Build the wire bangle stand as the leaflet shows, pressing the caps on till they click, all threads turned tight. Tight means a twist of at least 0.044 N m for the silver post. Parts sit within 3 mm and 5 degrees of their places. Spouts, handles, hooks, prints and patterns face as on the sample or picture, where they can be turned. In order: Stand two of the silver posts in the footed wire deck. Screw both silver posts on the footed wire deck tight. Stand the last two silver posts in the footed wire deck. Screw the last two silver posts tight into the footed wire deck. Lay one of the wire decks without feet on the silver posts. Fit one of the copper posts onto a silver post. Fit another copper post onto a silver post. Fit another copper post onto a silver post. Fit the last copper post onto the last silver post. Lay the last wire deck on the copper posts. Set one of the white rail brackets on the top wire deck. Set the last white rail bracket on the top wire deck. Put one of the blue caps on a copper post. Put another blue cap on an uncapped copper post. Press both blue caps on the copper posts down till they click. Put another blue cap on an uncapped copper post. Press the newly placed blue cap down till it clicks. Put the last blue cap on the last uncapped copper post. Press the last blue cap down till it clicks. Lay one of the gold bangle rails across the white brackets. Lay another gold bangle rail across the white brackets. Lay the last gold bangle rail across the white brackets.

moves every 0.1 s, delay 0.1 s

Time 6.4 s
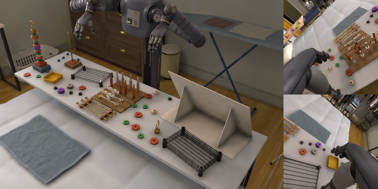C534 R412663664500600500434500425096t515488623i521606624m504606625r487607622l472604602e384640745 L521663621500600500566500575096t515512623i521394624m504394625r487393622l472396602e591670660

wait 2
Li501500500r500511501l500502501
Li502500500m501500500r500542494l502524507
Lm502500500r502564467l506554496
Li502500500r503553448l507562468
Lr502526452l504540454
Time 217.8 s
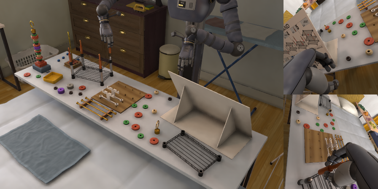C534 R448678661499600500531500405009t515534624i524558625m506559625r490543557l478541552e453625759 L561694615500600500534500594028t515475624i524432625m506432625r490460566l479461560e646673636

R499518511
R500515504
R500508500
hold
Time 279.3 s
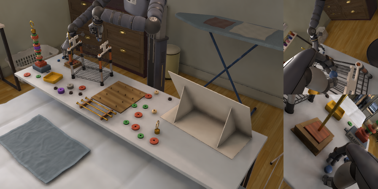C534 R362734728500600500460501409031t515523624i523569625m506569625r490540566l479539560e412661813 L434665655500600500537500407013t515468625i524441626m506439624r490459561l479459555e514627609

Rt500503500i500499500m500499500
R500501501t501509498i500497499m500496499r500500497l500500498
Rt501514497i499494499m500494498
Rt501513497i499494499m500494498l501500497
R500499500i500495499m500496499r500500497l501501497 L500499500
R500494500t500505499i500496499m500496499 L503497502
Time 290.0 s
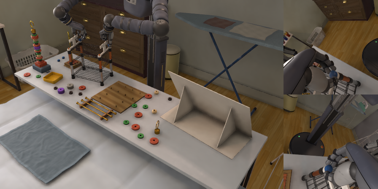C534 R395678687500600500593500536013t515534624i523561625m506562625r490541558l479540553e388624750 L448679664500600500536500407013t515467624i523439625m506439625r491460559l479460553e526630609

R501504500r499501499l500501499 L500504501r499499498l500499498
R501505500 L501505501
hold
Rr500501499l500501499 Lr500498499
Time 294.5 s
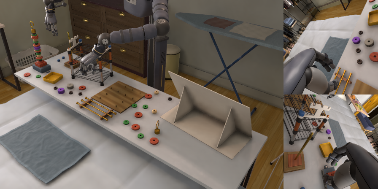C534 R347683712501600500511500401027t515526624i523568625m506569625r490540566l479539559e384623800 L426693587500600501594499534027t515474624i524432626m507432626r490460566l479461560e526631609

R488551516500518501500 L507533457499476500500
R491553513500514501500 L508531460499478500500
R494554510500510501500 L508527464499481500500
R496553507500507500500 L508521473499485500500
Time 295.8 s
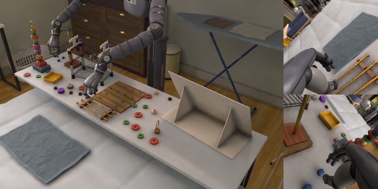C534 R342724718500600500485500401027t515526624i523568625m506569625r490540566l479539559e390641796 L430709565500600500572500569027t515474624i524432626m507432626r490460566l479461560e519637612

R501519501
R500523500
R500520500
R500513500
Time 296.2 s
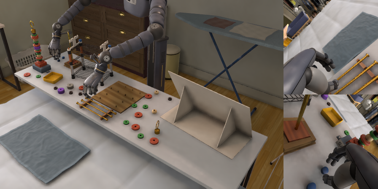C534 R343732719500600500485500401027t515526624i523568625m506569625r490540566l479539559e392647792 L430709565500600500572500569027t515474624i524432626m507432626r490460566l479461560e519637612

R500506500
hold
hold
Rt500499500
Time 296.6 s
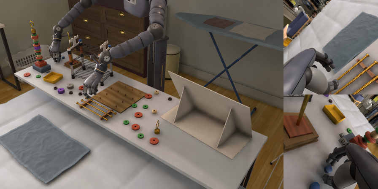C534 R342734719500600500485500401027t515526624i523568625m506569625r490540566l479539559e392648791 L430709565500600500572500569027t515474624i524432626m507432626r490460566l479461560e519637612

Rt500504500i500497500m500496500
Rt500505500m500495500
Ri500497500m500495500
Rt500505500i500496501m500495500
Rt500505500m500496500
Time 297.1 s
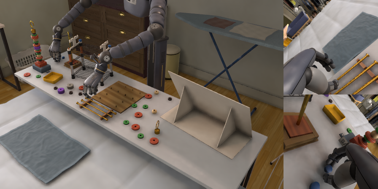C534 R342734719500600500485500401020t515529625i523565625m506564625r490540566l479539559e392647791 L430709565500600500572500569027t515474624i524432626m507432626r490460566l479461560e519637612

Ri500496500
Rt500507498i500497499m500497499r500500499
Rt501512496i499495498m500494497r500500497l500500498
R500500500t501513496m500493497l501500497
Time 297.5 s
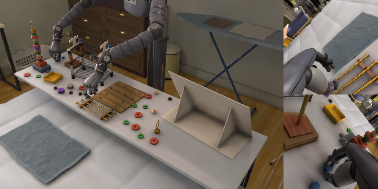C534 R342734719500600500485500401014t515532625i524561625m506561625r490540566l479539559e392647791 L430709565500600500572500569027t515474624i524432626m507432626r490460566l479461560e519637612

R500495499i499495498r500500497
R500487499t501512496i499494498m499493497r500500497l501501497
R500474499t501513496r500500497
R501462499500499500500r500500497l500500498e490476516
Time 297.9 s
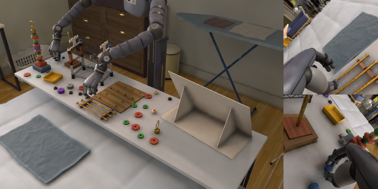C534 R342731718500600500485500401012t515533624i523561625m506560625r490540562l479539556e391644794 L430710565500600500572500569027t515474624i524432626m507432626r490460566l479461560e519637612

R502452495r500500497l500500498e488470516
R503447491500498499500
R506446485500496499500r500501498l500501498
R508447481500495500500
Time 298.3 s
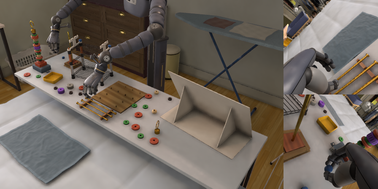C534 R343713716500600500486500401011t515534624i523561625m506560625r490540559l479540554e388635799 L430709565500600500572500569027t515474624i524432626m507432626r490460566l479461560e519637612

R510450476500494500500
R512452473500493500500r500501499l500501499e491479489
R515455468500492499500
R517458465500492499500
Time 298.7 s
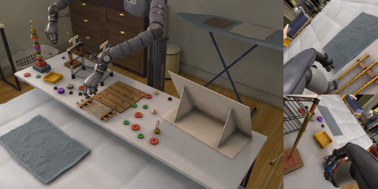C534 R348689705500600500496500400011t515534624i523561625m506560625r490541557l478541552e383624796 L430709565500600500572500569027t515474624i524432626m507432626r490460566l479461560e519637612

R521463462500491500500t500512496r499501499l500501499
R523466461500490500500
R525469460500489500500 L500500500
R528472460500488500500e497488466
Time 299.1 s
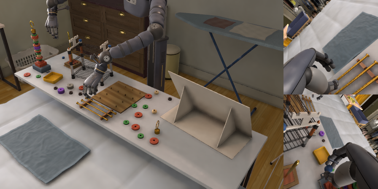C534 R357674689500600500510500401011t515534624i523561625m506560625r490542556l478542551e381620784 L430709565500600500572500569027t515474624i524432626m507432626r490460566l479461560e519637612

R531476459500487500500e499489464
R533479459500487500500e501490462
R536483460500487500500
R539486462499487500500
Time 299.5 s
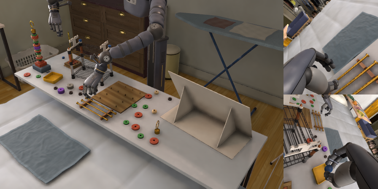C534 R369665674500600500526500404011t515534624i523561625m506560625r490542556l478542551e381616772 L430710565500600500572500569027t515474624i524432626m507432626r490460566l479461560e519637612

R541489463499487500500
R543492465500487500500
R545494467500487500500e511495463
R547497469500487500500
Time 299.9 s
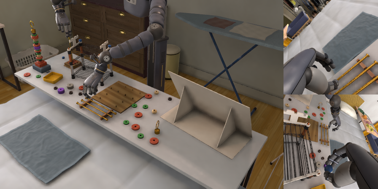C534 R386660658500600500545500411011t515534624i523561625m506560625r490542556l478542551e384615756 L430709565500600500572500569027t515474624i524432626m507432626r490460566l479461560e519637612

R548499471499487500500
R550502473499487499500
R551506476500487499500
R551510479500487500500e520503469
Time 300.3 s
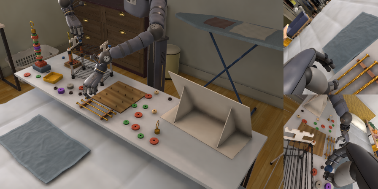C534 R409660644500600500563500422011t515534624i523561625m506560625r490542556l478542551e393616738 L430709565500600500572500569027t515474624i524432626m507432626r490460566l479461560e519637612

R550514481500488500500e521504471
R548518483500489500500e521501473
R539523488500491500500e518505480
R526524493499494500500e513509487
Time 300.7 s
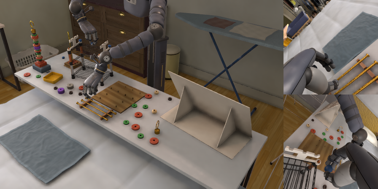C534 R430667636500600501576500435011t515534624i523561625m506560625r490542556l478542551e402617727 L430710565500600500572500569027t515474624i524432626m507432626r490460566l479461560e519637612

R513522498
R503516500
R499509501500500500500
hold
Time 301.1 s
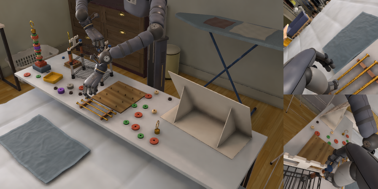C534 R435675635500600500578500438011t515534624i523561625m506560625r490542556l478542551e404621725 L430710565500600500572500569027t515474624i524432626m507432626r490460566l479461560e518637612

hold
Rt499512497i499494498r500501499
R500500500
R499502499500500497500
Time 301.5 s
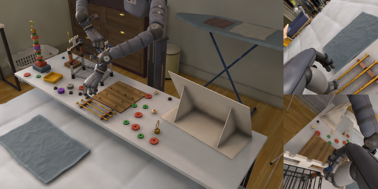C534 R435675635500600500578500438011t515534624i523561625m506560625r490542556l478542551e404621725 L430710565500600500572500569027t515474624i524432626m507432626r490460566l479461560e518637612

R498505499501500495500
R498507499501500495500t501511497m500494498
R499508499t501509497i499496499m500495498
R500509500500500499500
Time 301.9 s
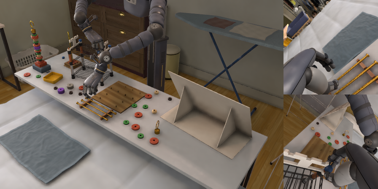C534 R434677634506600501578496438012t514533624i523560625m506560625r490543556l478542551e405624724 L430710565500600500572500569027t515474624i524432626m507432626r490460566l479461560e518637612

R500508500t500507498
R500504500i500496499m500496499
Rt500509497m500495498
Ri500495498
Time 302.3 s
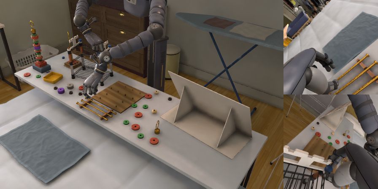C534 R434680634507600501578496438012t514533624i523560625m506560625r490543556l478542551e406625724 L430709565500600500572500569027t515474624i524432626m507432626r490460566l479461560e518637612

hold
Rm500494498
Rt501512497
Rt501506499i499498500m500497499
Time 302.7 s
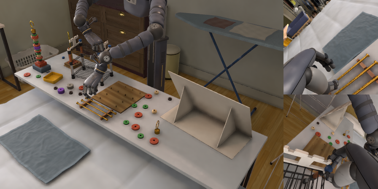C534 R434680634506600501578496438011t514533624i524560624m506560625r490543556l478542551e406625724 L430710565500600500572500569027t515474624i524432626m507432626r490460566l479461560e518637612

Rt500499500i500500501m500500499
Rt500498500i500501500m500502500
Rt500497500i500502500m500503500
Rt500497500i500504499m500504500
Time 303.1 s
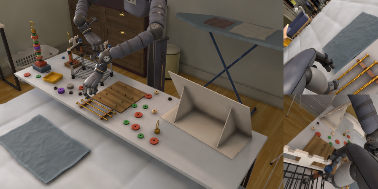C534 R434680634506600501578496438016t514531624i524561625m506562625r490543556l478542551e406625724 L430709565500600500572500569027t515474624i524432626m507432626r490460566l479461560e518637612

Rt500495500i500506500m500506500r500499502l500499501
Rr500498506l501498505
Rt501497500r500498506l500498503
Rt501498500i500502500r500498504l501498505
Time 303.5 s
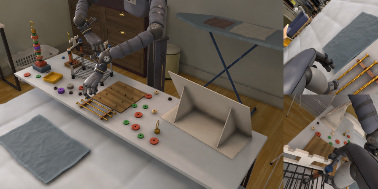C534 R434680634506600501578496438025t514527624i524567625m506567625r490541559l478541554e406625724 L430710565500600500572500569027t515474624i524432626m507432626r490460566l479461560e518637612

Rm500501500r500500505l500499504
R500497500500500501500r500500504l501499504
R501492500500500503500
R503488499499500504500l501500502
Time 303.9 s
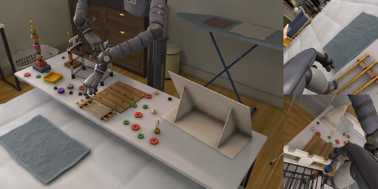C534 R434679634505600501578497438028t515525624i524568625m506569625r490540565l479539559e406624724 L430710565500600500572500569027t515474624i524432626m507432626r490460566l479461560e518637612

R506487497499500504500r500500501l500500501
R510490493499500503500
R514496489
R512505490500500501500
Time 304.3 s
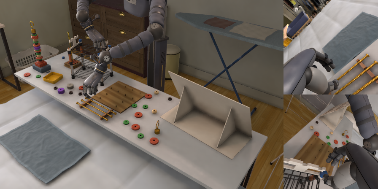C534 R437675632500600500578500438028t515525624i524568625m506569625r490540566l479539560e406621723 L430709565500600500572500569027t515474624i524432626m507432626r490460566l479461560e518637612

R506511495
R501514499e503504499
R499515501
R499517501
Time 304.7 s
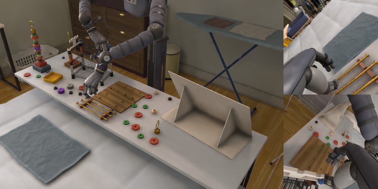C534 R440677630499600500578500438028t515526624i524568625m506569625r490540566l478539560e409622720 L431709565500600500572500569027t515474624i524432626m507432626r490460566l479461560e518637612

Rt500499501
R499514499 L499503497501500500500
R498510499t501498502
R498504500
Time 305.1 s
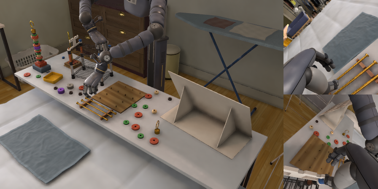C534 R440677630498600500578501438028t515526624i524568625m506569625r490540566l478539560e410621719 L431709565500600500572500569027t515474624i524432626m507432626r490460566l479461560e518637612

R497497502t501499502
R493493505
R488493510
R487499512t500500499
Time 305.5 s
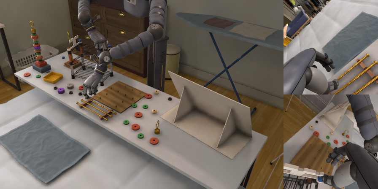C534 R437675632499600500578501438029t515525625i524568625m506569625r490540566l478539560e407621722 L430710565500600500572500569027t515474624i524432626m507432626r490460566l479461560e519637612

R491507509
R496511504
R499512501
R500509500
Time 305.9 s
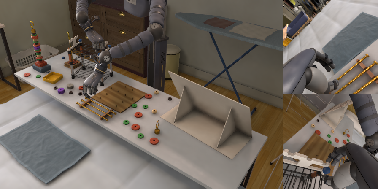C534 R435679634500600500578500438029t515525624i524568625m506569625r490540566l478539560e405623725 L430709565500600500572500569027t515474624i524432626m507432626r490460566l479461560e518637612

hold
Rt500501500
hold
hold
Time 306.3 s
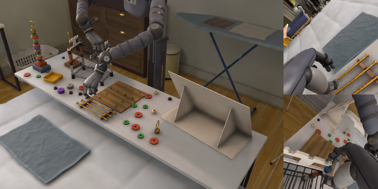C534 R435679634500600500578500438028t515525624i524568625m506569625r490540566l478539560e405624725 L430709565500600500572500569027t515474624i524432626m507432626r490460566l479461560e518637612

Rt500505500i500497500m500495500
hold
Rt500505500i500497500
Rt500504500i500497500m500495500
Rt500503500i500497500
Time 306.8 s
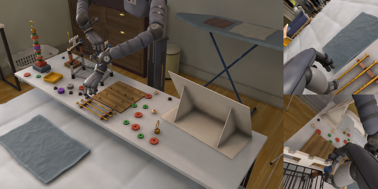C534 R435680634500600500578500438020t515530624i524566625m506564625r490540566l478539560e405624725 L430710565500600500572500569027t515474624i524432626m507432626r490460566l479461560e518637612

Ri500497500
Rt499500500i500499501m500499500
Rt500505499i499500500m500498499r500500499
Rt500507498i499500500m500497499r500500497l501500497
Rt500506498m500498499
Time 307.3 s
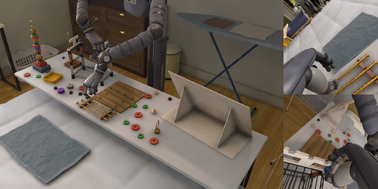C534 R435679634500600500578500438015t515532624i523563625m506562625r490540565l479539559e405624725 L430710565500600500572500569027t515474624i524432626m507432626r490460566l479461560e518637612

R500499500t500506499i500499500m500496499r500500497
R500496500t500505499r500500497l500501498
R500495500l500501498
Rt500506498i500498499m500495498r500501497l500501498
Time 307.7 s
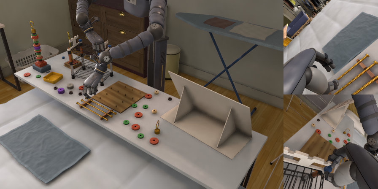C534 R435679634500600500578500438014t516533625i523562625m506562626r490540561l479540556e405623725 L430710565500600500572500569027t515474624i524432626m507432626r490460566l479461560e518637612

Rl500501498
Rt500508498m500494498r500501498l500501498
Rt500509498i500498500r500501498l500501498
R500500500t500511497i500497499m500493497r500501498l500501498
R500503500r500501498l500501498
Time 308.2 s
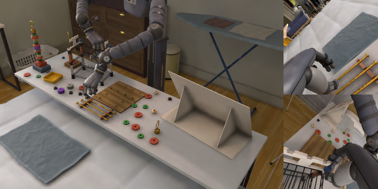C534 R435679634500600500578500438013t516533624i524562625m506561626r490542558l478541553e405623725 L430710565500600500572500569027t515474624i524432626m507432626r490460566l479461560e518637612

R501505500t500510497r500501498e501500499
Rt500509497i499498499m499494497e500498500
R500501501
Rt500511497
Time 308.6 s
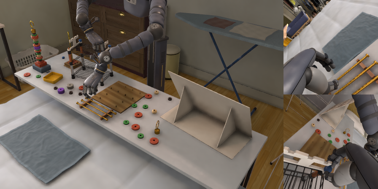C534 R435680634500600500578500438013t516533624i523561624m506561625r490542556l478542551e405623724 L430709565500600500572500569027t515474624i524432626m507432626r490460566l479461560e518637612

Rm500493498
Rt500505499i500499500m500497499
Rt500499500i500499500m500499500
Rt500498500i500501500m500501500
Rt500497500i500503500m500503500
Rt500497500i500505500m500504500
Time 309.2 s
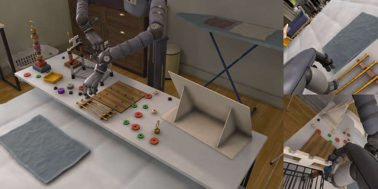C534 R435680634500600500578500438016t515531624i523562624m506562626r490542556l478542551e405623724 L430710565500600500572500569027t515474624i524432626m507432626r490460566l479461560e518637612

Rt500494500i500506501m500506500r500499502l500499501
Rt500495500i500503501r500499504l500500503
Ri500502501l500499504
Rr500499507
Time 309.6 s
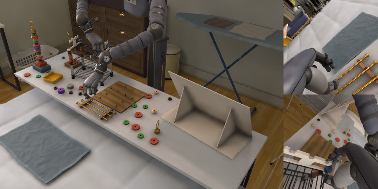C534 R435680634500600500578500438027t515525624i523567625m506568626r490541560l478541554e405623724 L430710565500600500572500569027t515474624i524432626m507432626r490460566l479461560e518637612

Rr500499505l501498505
R500497500r500499505l501498503
R500492500l501499503
R499485501
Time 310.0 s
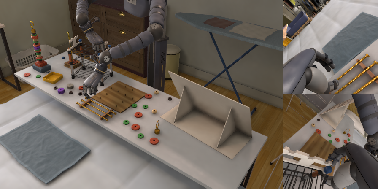C534 R435678634500600500578500438028t515525624i523568626m506568626r490540566l479539558e405623724 L430710565500600500572500569027t515474624i524432626m507432626r490460566l479461560e518637612

R496478502500501500500l500500501
R487475505500502500500l500500501
R475475511500504500500
R464478516500506500500e479486523
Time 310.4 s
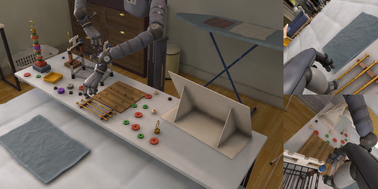C534 R430669636500600500576500435028t515525624i523568626m506568626r490540566l479539559e401618728 L430710565500600500572500569027t515474624i524432626m507432626r490460566l479461560e518637612

R456482521500508500500e477488527
R454486524500509499500e478493529
R454489526500509499500e479494531
R454492528500508500500
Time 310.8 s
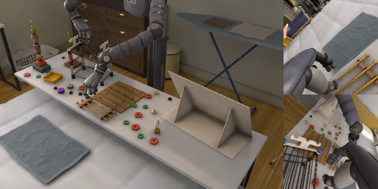C534 R410662646500600499568499426028t515525624i523568626m506568626r490540566l479539559e391614740 L430710565500600500572500569027t515474624i524432626m507432626r490460566l479461560e518637612

R455494529501509500500
R457496531501509500500
R458498533500509500500e486497536
R459500536500509500500
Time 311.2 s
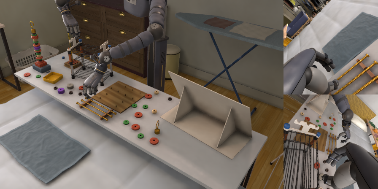C534 R392660659500600500557500418028t515525624i523568626m506568626r490540566l479539559e384613755 L430710565500600500572500569027t515474624i524432626m507432626r490460566l479461560e518637612

R461501537500509500500
R463504539500509500500
R465507540500510500500e494501540
R467510541501509500500e496499538
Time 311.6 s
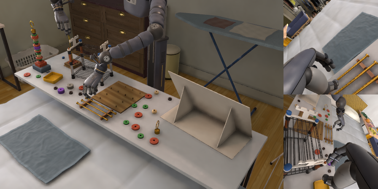C534 R377661673500600499547499412028t515525624i523568626m506568626r490540566l479539559e381614768 L430710565500600500572500569027t515474624i524432626m507432626r490460566l479461560e518637612

R469511542501509500500
R471514543500509500500
R474517544500509500500
R476521544500508500500
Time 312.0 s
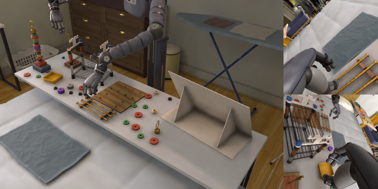C534 R363668694500600500533500406028t515525624i523568626m506568626r490540566l479539559e381616789 L430710565500600500572500569027t515474624i524432626m507432626r490460566l479461560e518637612

R478523543500508500500e506506534
R481527542501508500500e507506531
R483530540501507500500e508507528
R486535538500506500500
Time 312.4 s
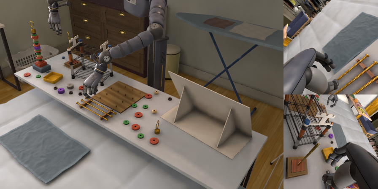C534 R356677710500600500523500403028t515525624i523568626m506568626r490540566l479539559e383618800 L430709565500600500572500569027t515474624i524432626m507432626r490460566l479461560e518637612

R487538536500506500500
R490542532500506500500
R491545527500505500500
R494548522500504500500
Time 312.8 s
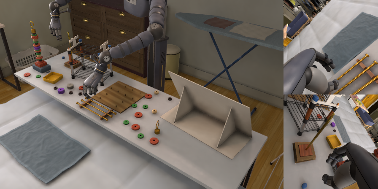C534 R350697725500600500514500401028t515525624i523568626m506568626r490540566l479539559e388626810 L430709565500600500572500569027t515474624i524432626m507432626r490460566l479461560e518637612

R496550516e505519497
R497548510500502501500e504519492
R498543505e504521489
R500534502e503517489
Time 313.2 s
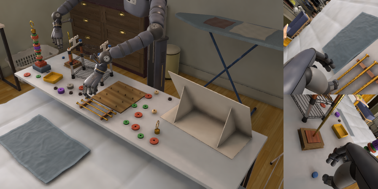C534 R348717730500600500511500401028t515525624i523568626m506568626r490540566l479539559e390634807 L430709565500600500572500569027t515474624i524432626m507432626r490460566l479461560e518637612

R500522501
R500511501
R501504500
hold
